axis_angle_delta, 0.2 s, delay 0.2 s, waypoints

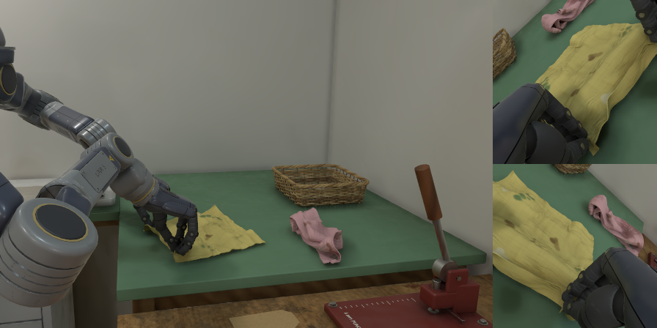R 462 49 28, 7 9 -99, 94 33 10, 0, tips 15 41 124, 22 51 126, 3 46 125, -13 47 122, -27 49 109. L 415 219 14, 5 -5 -100, -100 7 -5, 0, tips 17 -36 123, 21 -49 125, 5 -44 124, -13 -47 121, -28 -49 109. Base. Camera 441 -828 385, 17 96 -21, 98 -17 2

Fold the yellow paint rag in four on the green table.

right position: 0.0 0.0 0.0; gripper: 0.0; thumb: 0.5 3.7 -2.1; index: -0.4 -2.3 -1.2; middle: 0.2 -1.0 -0.6; ring: 0.0 0.1 0.0; little: -0.1 0.1 0.0
left rotation: -0.13 -0.55 0.82 0.1; thumb: 0.2 -3.4 -1.7; index: -0.3 2.2 -1.2; middle: 0.0 0.9 -0.5; little: 0.0 0.0 0.0
base: 0.0 0.0 0.0
